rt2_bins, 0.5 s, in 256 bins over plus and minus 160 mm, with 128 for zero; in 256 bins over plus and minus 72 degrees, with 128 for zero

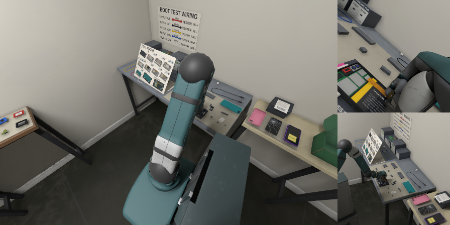R 104 -533 885, 8 -34 -94, -4 -94 34, 0, tips 21 44 81, 17 49 125, 6 43 75. Base. Head -59 50. Camera -21 107 1540, 33 -55 -77, -86 -51 0

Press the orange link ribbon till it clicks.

0 128 128 148 128 128 128 255 128 128 128 128 128 128 128 128 128 128 128 128 128 128
